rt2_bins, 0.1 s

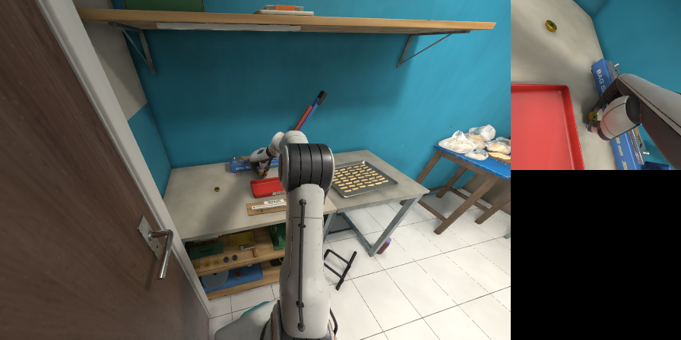R 737 -226 822, 15 -23 -96, 84 54 0, 9, tips 22 45 177, 22 86 178, 9 63 89, -15 61 79, -31 60 72. Camera 22 121 1423, 74 -32 -59, -40 -92 0

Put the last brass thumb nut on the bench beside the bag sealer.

0 128 128 128 128 128 128 238 127 127 128 128 130 128 128 128 128 128 128 128 128 128 128
